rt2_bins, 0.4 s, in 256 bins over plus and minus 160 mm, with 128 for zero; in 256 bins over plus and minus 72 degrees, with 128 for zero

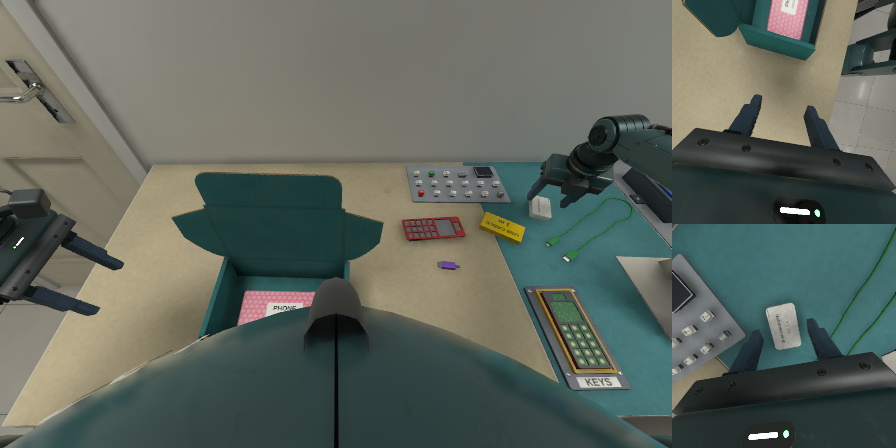R 568 -507 43, 19 -9 -98, -36 -93 2, 62. L 285 341 163, -1 -41 -91, -100 2 0, 60. Base. Head 0 52. Camera 105 0 537, 61 0 -79, 0 -100 0

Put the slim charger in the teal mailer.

0 128 127 111 128 128 128 164 128 128 128 128 128 128 116 128 128 128 128 128
